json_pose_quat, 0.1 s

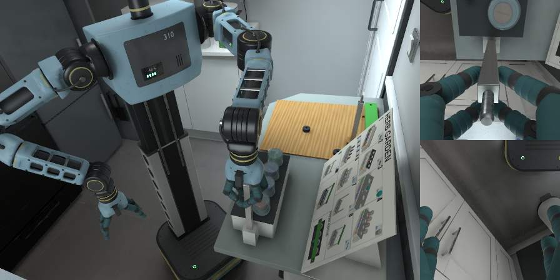R 212 -320 -6, 0 0 -100, 0 100 0, 112, tips 19 -66 131, 19 66 131, -19 66 131, -19 -66 131. L 546 -54 210, -2 -3 -100, 83 56 -3, 9, tips 19 12 130, 19 -13 131, -19 -6 128, -19 4 129. Base. Camera 906 -324 761, -68 38 -62, 57 81 -14
{"right": {"position": [0.212, -0.320, -0.006], "rotation": [0.001, 0.000, -1.000, -0.001], "gripper": 0.112, "thumb": [0.019, -0.066, 0.131], "index": [0.019, 0.066, 0.131], "middle": [-0.019, 0.066, 0.131], "ring": [-0.019, -0.066, 0.131]}, "left": {"position": [0.546, -0.054, 0.210], "rotation": [0.001, -0.471, -0.882, 0.015], "gripper": 0.009, "thumb": [0.019, 0.012, 0.130], "index": [0.019, -0.013, 0.131], "middle": [-0.019, -0.006, 0.128], "ring": [-0.019, 0.004, 0.129]}, "base": [0.000, 0.000, 0.000]}

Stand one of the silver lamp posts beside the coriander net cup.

{"right": {"rotation": [0.002, 0.000, -1.000, 0.000]}, "left": {"position": [0.546, -0.053, 0.195], "gripper": 0.000, "thumb": [0.019, -0.008, 0.121], "index": [0.019, 0.019, 0.112], "middle": [-0.019, 0.016, 0.114], "ring": [-0.019, -0.019, 0.112]}}
